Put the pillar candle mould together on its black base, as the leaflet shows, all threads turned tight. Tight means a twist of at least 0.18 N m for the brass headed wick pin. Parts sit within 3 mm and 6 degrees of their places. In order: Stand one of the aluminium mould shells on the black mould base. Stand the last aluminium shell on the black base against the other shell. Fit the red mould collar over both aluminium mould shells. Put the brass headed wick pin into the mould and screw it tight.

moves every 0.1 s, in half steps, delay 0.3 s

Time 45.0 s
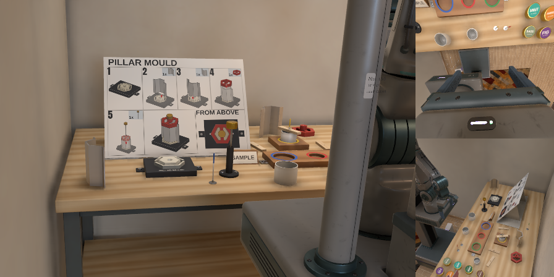C516 R607541509500600499598500520110e585456428

hold
B505500499
B519500498
B534500496
B542500495
B539500495
B527500496
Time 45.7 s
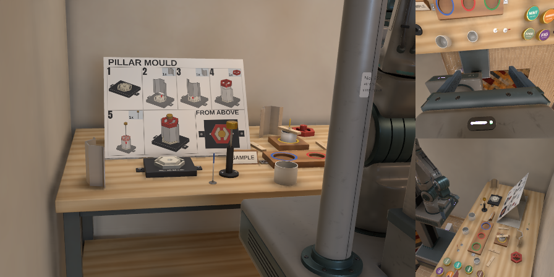C516 R606541513500600500598500520110e585456431

hold
hold
hold
hold
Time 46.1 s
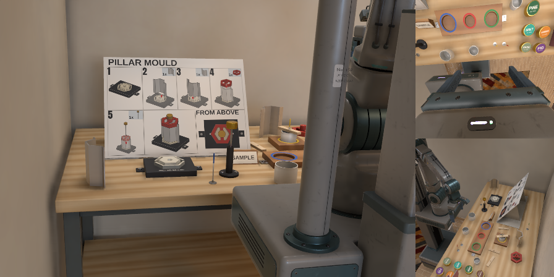C516 R604542528500600499598500519110e582456447

hold
hold
R493502512500492500497
R484506530500484500492
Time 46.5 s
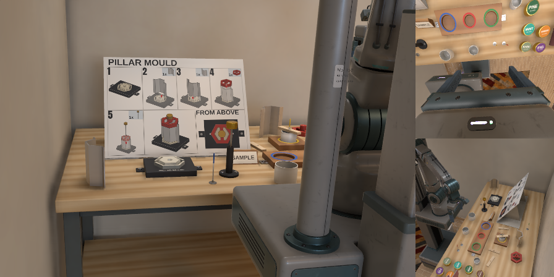C516 R605542527500600499598500519110e582456447

R478512548500476500500
R472514558500468500494
R467516566500464500500
R466516568500464500494
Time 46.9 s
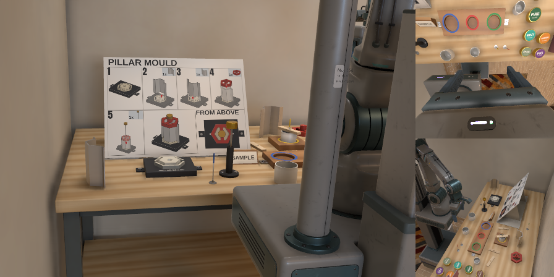C516 R602542531500600499596500527102e581455450

R465516570502464501500
R466516568502462501494
R466516568500462500500
R466516568500464500494
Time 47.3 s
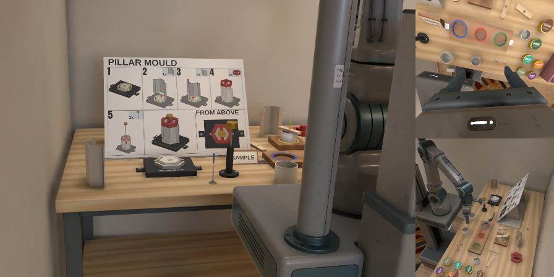C516 R595546545500600499586501551090e578455464

R466516568502464501500
R466516568502462501494
R466516568502462501500
R466516568500464500494
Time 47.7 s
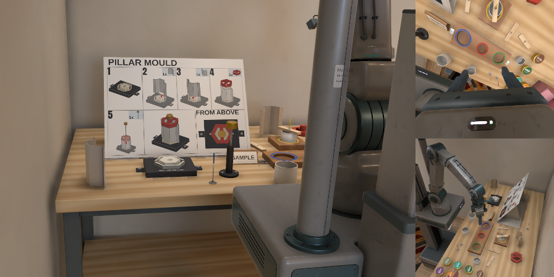C516 R588549560500600499568501573078e574458479

R466516568501464498500
R466516568503462499494
R466516568502462501500
R466516568502464501494
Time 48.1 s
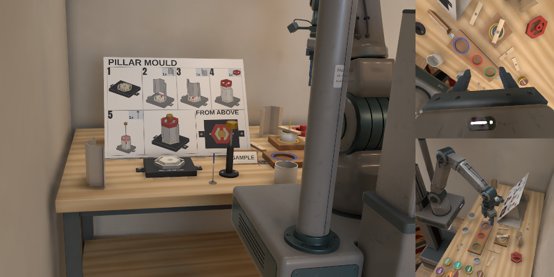C516 R581552575500600499545501589066e570463493

R465516570502464501500
R466516568500464500494
R466516568500462500500
R467516569502462501494
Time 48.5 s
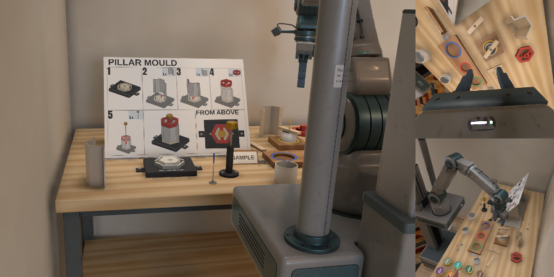C516 R573556590500600500518500598054e568469506

R467516569502464501500
R466518568502464501495
R466520568502462501500
R467522566503464499494
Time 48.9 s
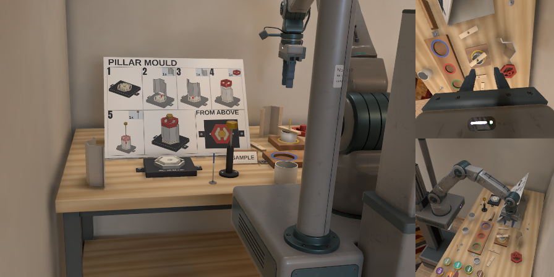C516 R566559605500600499490501599042e567479519

R468526565501466498500
R471530559500468500500
R481534542502478501500
R491532523502488501500
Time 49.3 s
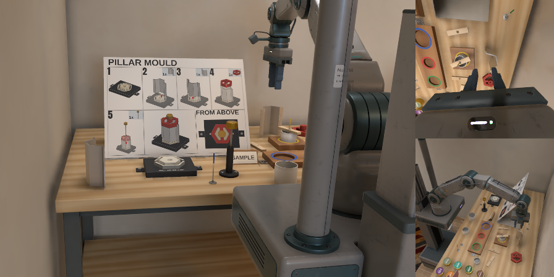C516 R559563618500600500466500594031e566493532

R495516509
R497506505
hold
hold
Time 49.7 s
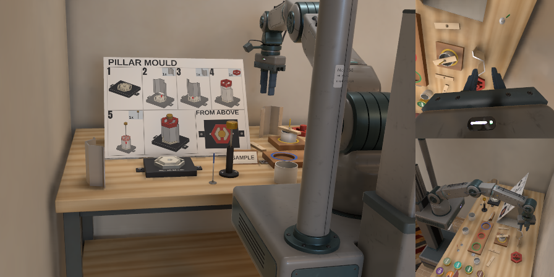C516 R555570628500600500450500586031e564508541

hold
R504516498
R507532497500500500497
R508544498
R507546497500500500496e495504501
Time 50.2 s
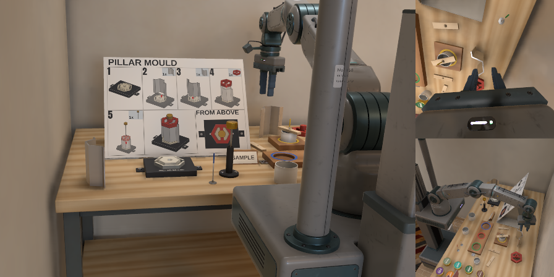C516 R554571628500600500450500586031e564509541

R504546498
R500542500
R500536500
R500528500
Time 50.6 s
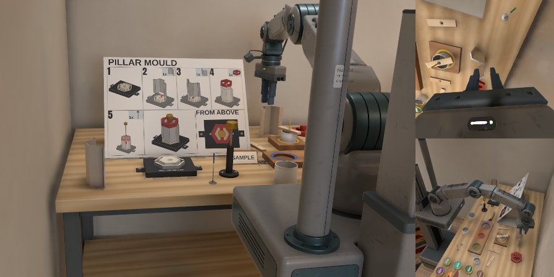C516 R556579628500600500450500587025e564509541

R498516499
R500506500500500500497
hold
R500500500500500500479
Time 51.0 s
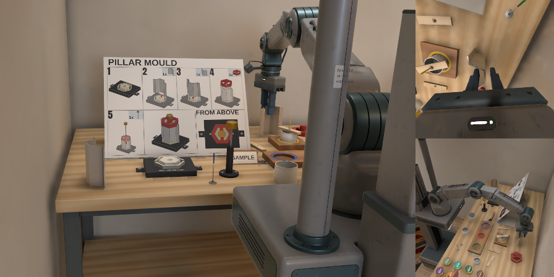C516 R556587628500600500450500586025e564511542

R500500500
hold
hold
hold
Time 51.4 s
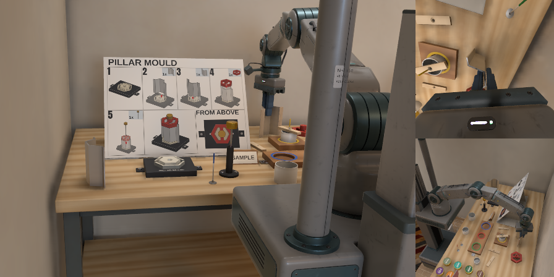C516 R556588628500600500450500586008e564512542

hold
R500478500
R500452500
R500422496
R500406488
R499396474
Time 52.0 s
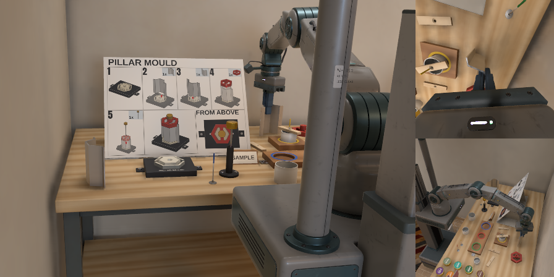C516 R556585628500600500450500586003e564511542

R497400458500502500500
R494418433500504500500
R492440413500506500500
R489466399498506499500
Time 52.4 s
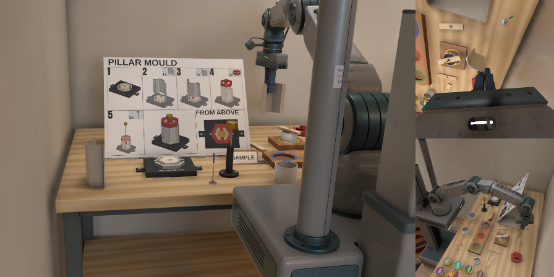C516 R556568625500600500450500587003e564503538

R483486394498508499500
R470500395498508499500e487430414
R458504397498508499500e483444420
R441506405500508500500e484458430
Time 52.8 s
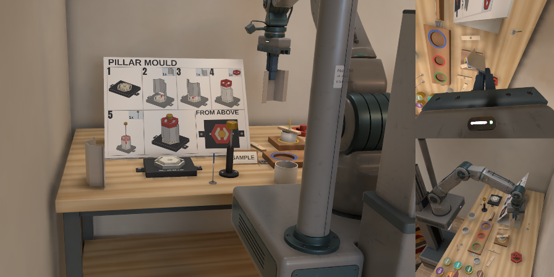C516 R554554605500600500454500589003e564482521

R431506413499510502500e484468438
R425504419497510501500
R419504425498508499500
R414504429500508500500
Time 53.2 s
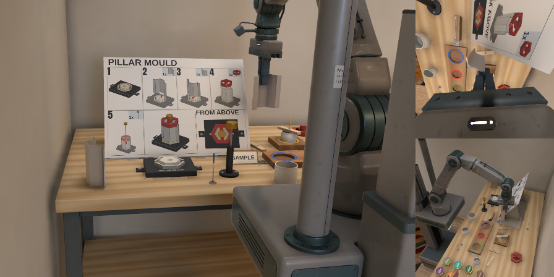C516 R543555583500600501460499592003e561469504

R410504433500510500500
R407506437497510501500
R406506438499508502500
R406506438500508500500
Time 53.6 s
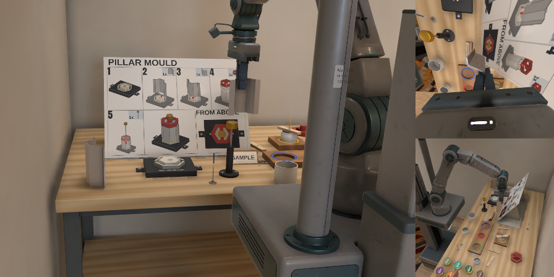C516 R528556569500600501466499594003e557465493

R405504440500508500500
R406510443499508502500
R411514446499508502500
R417526447500508500500
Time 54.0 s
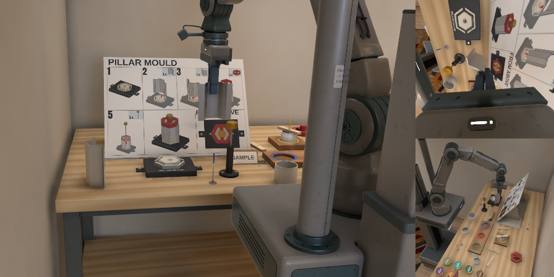C516 R505558554500600500473500596003e552464489

R426540452500506500500
R445556464499504502500
R462564477499504502500
R481558489
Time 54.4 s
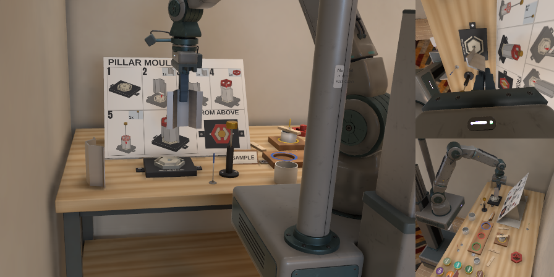C516 R486563543500600501479500598003e544466487

R493544496
R501524498
hold
R500500500
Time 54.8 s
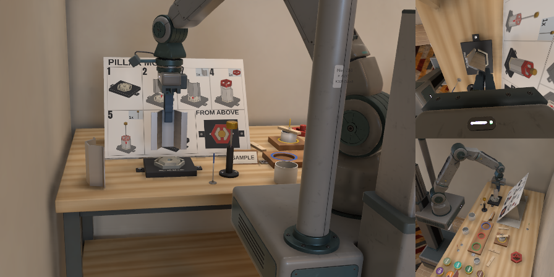C516 R478575538500600500481500598003e536471490

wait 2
R502500501
R502504504
R501508505501500498500
R501510505
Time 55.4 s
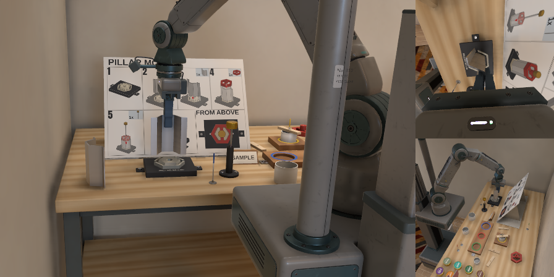C516 R478577538500600500481500598003e535471491

R501510503
R503508502
R502508501
R500510500
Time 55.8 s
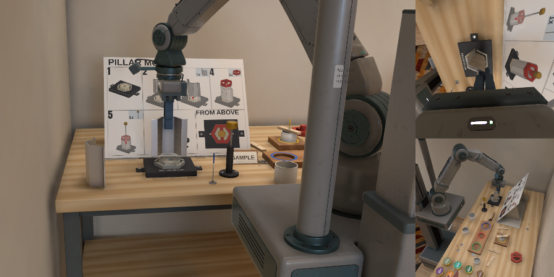C516 R479579539500600501481500598003e534472492

R500512500
R500510500
R502508501
R502510501e490504497
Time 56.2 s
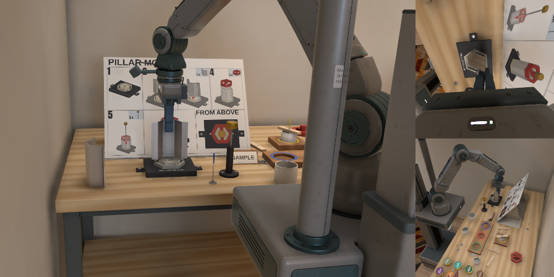C516 R479581539500600501481499598003e534473492

R502510501e489504498
R500510500
R500508500
hold
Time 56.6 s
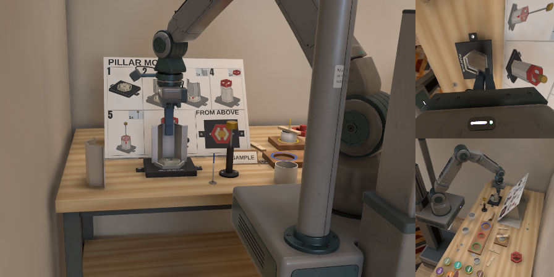C516 R479584539500600500481500598003e533474493

R500500500
hold
hold
hold
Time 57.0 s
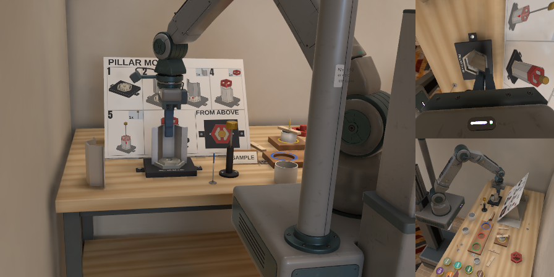C516 R479584540500600500481500598003e532474493

hold
hold
R500500500500502500517
hold
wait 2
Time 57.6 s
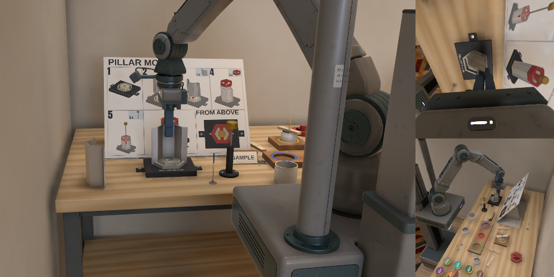C516 R479584539500600500481500598003e532474493

R501490498
R501472498
R500450500
R500434500
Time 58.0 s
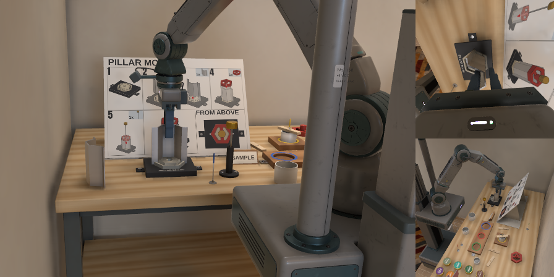C516 R479584539500600500482500598020e532474493

R488430488500502500503
R465436465500504500500
R444454442498508499504
R432478428498510499500
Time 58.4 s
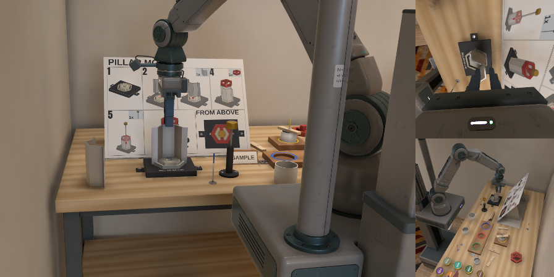C516 R479575539500600501482500598020e535471490

R426496425500512500500
R425506424500512500500
R425512424500512500504
R426516425500512500500
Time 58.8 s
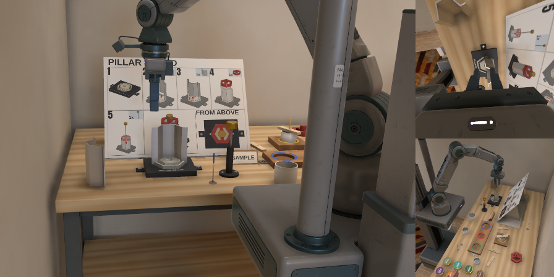C516 R468565529500600500487500599024e534469484

R432520428499510502500
R437524434499510502500
R450528448500508500500
R468530469500506500500
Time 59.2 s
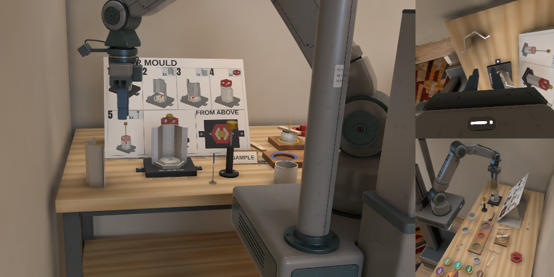C516 R454566514501600501495499600028e525473479

R485526486499502502503
R498514496
hold
R500500500500500500500
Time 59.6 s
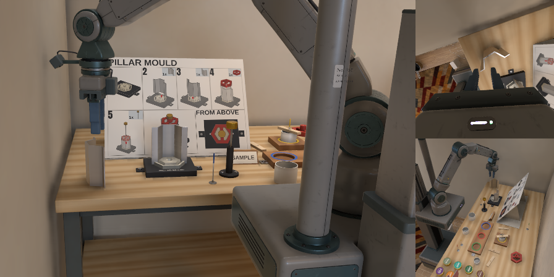C516 R441573501501600501502499600028e517478476

R500500500
hold
hold
hold
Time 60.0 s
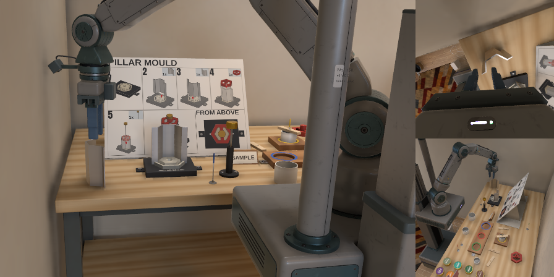C516 R440575500500600500502500600031e516479476

hold
R501516503500502500497
R500534504500506500494e485512498
R499544506
R499546502
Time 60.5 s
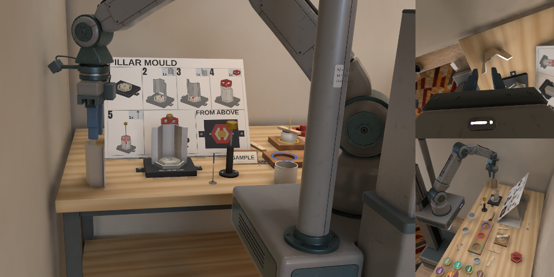C516 R440575500500600500503500600031e516479476

R500542500
R501534498
R501518498
R502506501500500500497
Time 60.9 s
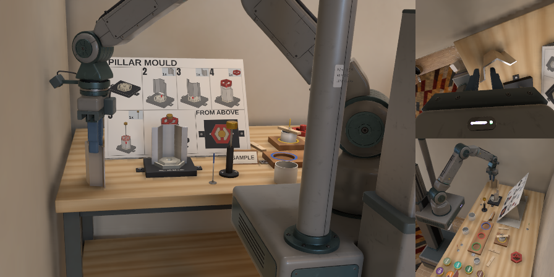C516 R440583501500600500505500600025e512482477

hold
R500500500500500500477
hold
hold
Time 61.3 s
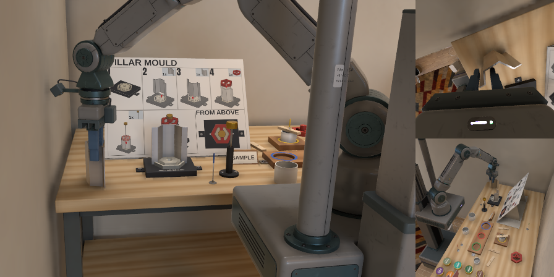C516 R440588501501600500505500600022e511484477

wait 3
R500476500
R502450501
R507422504500496500500
R515408509500488500500
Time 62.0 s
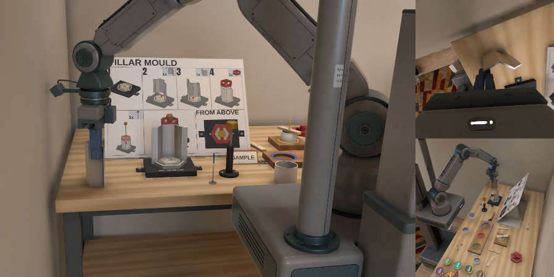C516 R440588501501600500505500600003e511484477

R529412518500476500500
R544426524500468500500
R549448527500464500500
R549466527500462500500
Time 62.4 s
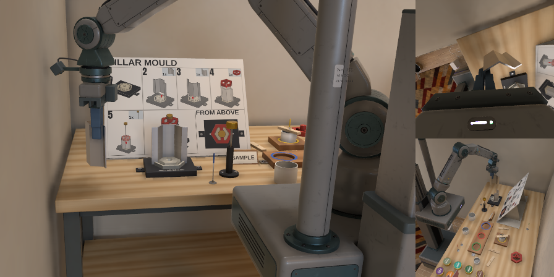C516 R441576502501600500503500600003e517478477

R549480527500462500500
R550486526500462500500
R550492526502462501500
R549496527502462501500
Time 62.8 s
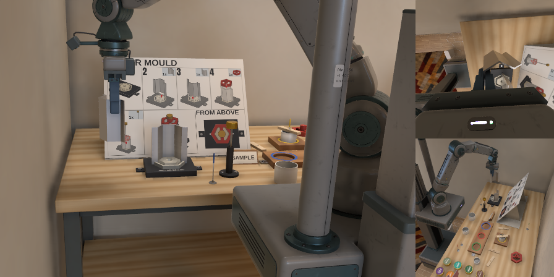C516 R450562507500600500478500598003e527471478

R548498529501462498500
R549498527501462498500
R549502527500462500500
R551504528500462500500
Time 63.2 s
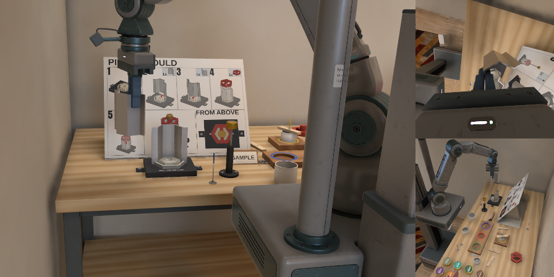C516 R462559513500600500448500586003e536467480

R549508527500462500500e524490498
R549514527500462500500
R549524527502462501500
R549536527503464499500
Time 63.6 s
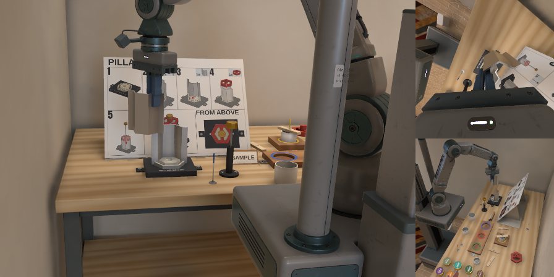C516 R473560519500600500426500567003e543465481

R540552522500470500500
R530564516500476500500
R517560510500486500500
R507544504
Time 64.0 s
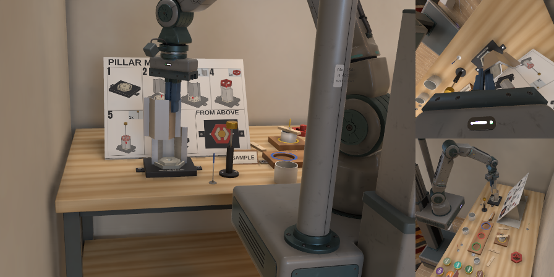C516 R483565525500600501410500544003e547463482

R503524499
R501508498500500500500
R500500500
hold
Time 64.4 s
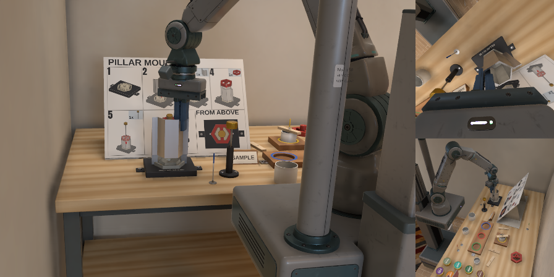C516 R488578527500600500406500533003e545466487

hold
hold
R500500500
R500502504
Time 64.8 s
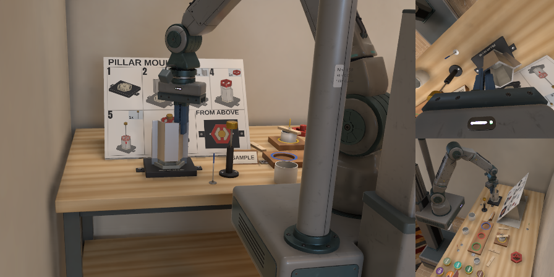C516 R488579527500600500406500533003e544466487

R500502507
R499504509
R499504509
R499506509499500502500
R499506509
R500508504
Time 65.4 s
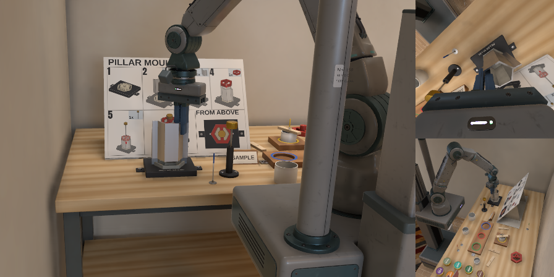C516 R487579529500600500406500533003e544467488

R499510502
R500510500
R500510500
R500510500
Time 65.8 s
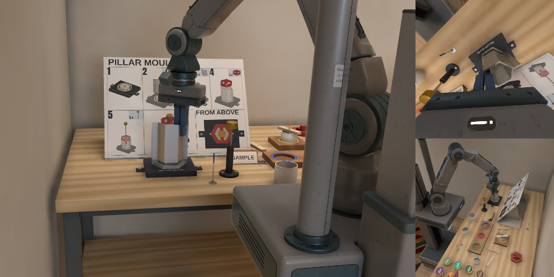C516 R487581530500600500406500533003e543468490

R500510500
R500510500
R501510498
R500500500
